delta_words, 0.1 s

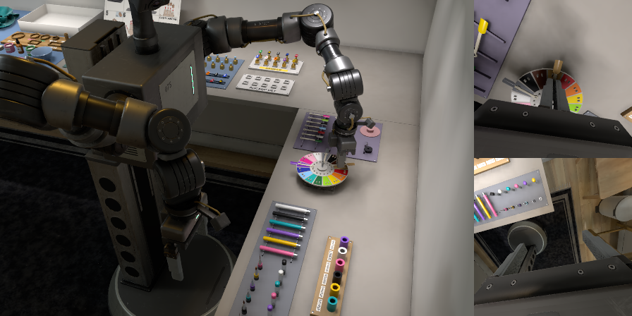R -119 738 612, 0 100 0, -34 0 -94, 110. L 297 963 1143, 0 100 0, 7 0 -100, 4. Base. Camera 1023, -2 63 77, 100 3 0

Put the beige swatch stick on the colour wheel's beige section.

R right 0 L left 1 down 7 away 1 close 2 B500500500
